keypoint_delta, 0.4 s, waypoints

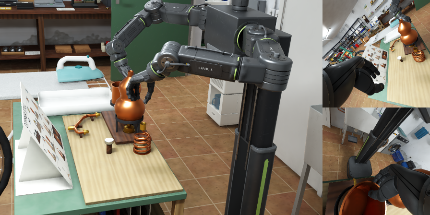R -114 681 1821, -14 99 7, 88 16 -45, 20, tips 13 23 105, 18 56 105, 4 55 105, -10 55 102, -23 57 92. L -36 496 1249, -7 100 6, 79 9 -60, 22, tips 13 -22 104, 18 -57 105, 3 -57 105, -11 -57 102, -23 -59 92. Base. Camera 856, 2 39 92, 100 -6 0

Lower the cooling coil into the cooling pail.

R500453498493498511513502494t499492500i500508500m500508500r500508500l500508500 L500500500503500497496500503t500500500l500500500 B500500500
